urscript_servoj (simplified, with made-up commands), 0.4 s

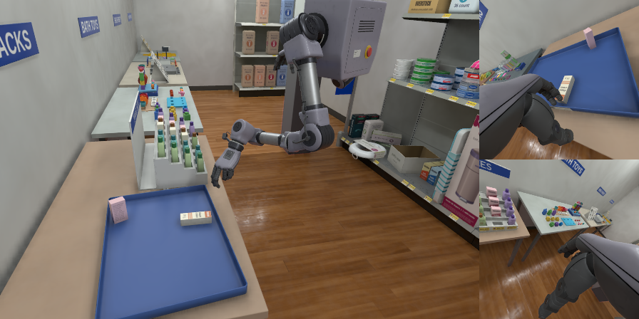R joints 24 37 132 -141 110 -155, 432 -248 468, 0 0 -100, 100 0 0, 96, tips 15 -12 123, 26 105 124, 5 106 125, -16 106 122, -40 102 103. L joints -30 6 108 -31 -87 108, 205 411 126, 4 1 -100, 19 -98 -1, 59, tips 15 -9 124, 24 -84 125, 5 -83 125, -11 -40 66, -27 -37 60. Torso joints 756. Base. Camera -573 1117 742, 62 -64 -44, -71 -71 3
right: servoj([0.4106, 0.6454, 2.2971, -2.4688, 1.9195, -2.7018])
right: rq_move(0)
right: set_thumb([0.015, -0.012, 0.123])
right: set_index([0.026, 0.105, 0.124])
right: set_middle([0.005, 0.106, 0.125])
right: set_ring([-0.016, 0.106, 0.122])
right: set_little([-0.040, 0.102, 0.103])
left: servoj([-0.5198, 0.1081, 1.8914, -0.5488, -1.5100, 1.8935])
left: rq_move(98)
left: set_thumb([0.015, -0.009, 0.124])
left: set_index([0.024, -0.084, 0.125])
left: set_middle([0.005, -0.083, 0.125])
left: set_ring([-0.011, -0.040, 0.066])
left: set_little([-0.027, -0.037, 0.060])
set_torso([0.756])
set_base([0.000, 0.000, 0.0000])

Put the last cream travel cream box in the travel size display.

right: servoj([0.4105, 0.6452, 2.2977, -2.4699, 1.9201, -2.7023])
left: servoj([-0.5249, 0.2731, 1.8148, -0.3373, -1.6171, 2.3923])
left: set_thumb([0.015, -0.010, 0.124])
left: set_index([0.024, -0.083, 0.125])
left: set_little([-0.027, -0.037, 0.059])
set_base([0.000, 0.000, -0.0001])
